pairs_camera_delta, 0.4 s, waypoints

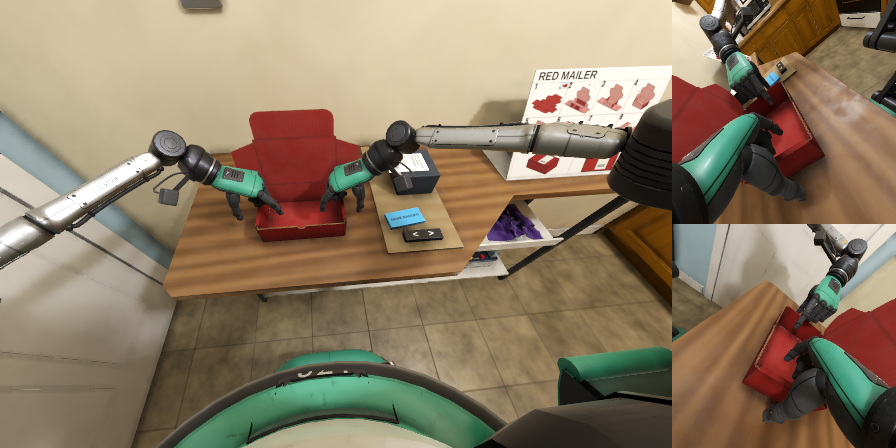R 12 -41 575, -11 60 80, -99 0 -13, 56, tips 15 -3 125, 15 93 126, 6 44 75, -10 40 66, -21 39 60. L -191 -26 562, 8 58 81, -99 13 1, 61, tips 15 5 125, 15 -98 125, 6 -44 74, -10 -40 66, -21 -39 60. Base. Head -6 49. Camera 1327, 1 -59 -81

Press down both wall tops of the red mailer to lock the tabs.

R: position x=+1 y=+15 z=+21 rotation rx=+0.2 ry=-0.2 rz=+0.1 grip=-17 thumb thumb_x=+0 thumb_y=+12 thumb_z=+0 index index_x=+0 index_y=-10 index_z=+0 middle middle_x=+0 middle_y=-1 middle_z=+1 ring ring_x=+0 ring_y=+0 ring_z=+0 little little_x=+0 little_y=+0 little_z=+0 | L: position x=-1 y=+14 z=+21 rotation rx=+0.1 ry=+0.0 rz=-0.1 grip=-27 thumb thumb_x=+0 thumb_y=-20 thumb_z=+0 index index_x=+0 index_y=+20 index_z=+0 middle middle_x=+0 middle_y=+0 middle_z=+0 ring ring_x=+0 ring_y=+0 ring_z=+0 little little_x=+0 little_y=+0 little_z=+0 | base forward=+0 left=+0 turn_left=+0.0
